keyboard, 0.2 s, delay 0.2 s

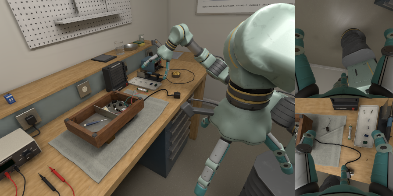R 14 365 881, -57 81 12, 72 42 55, 142, tips 0 -82 147, 71 41 147, -71 41 147. L 148 302 214, 0 100 0, -19 0 98, 142, tips 0 101 135, 87 -51 136, -87 -51 136. Camera 543, -4 54 84, 100 7 0

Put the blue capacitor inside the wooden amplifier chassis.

R> a1 f6 w8 i2 l1 x19 thumb 0 7 0 index -6 -4 0 middle 6 -4 0 L> a20 f9 w13 i3 q3 j4 x18 thumb 0 -11 1 index -6 4 0 middle 6 4 0
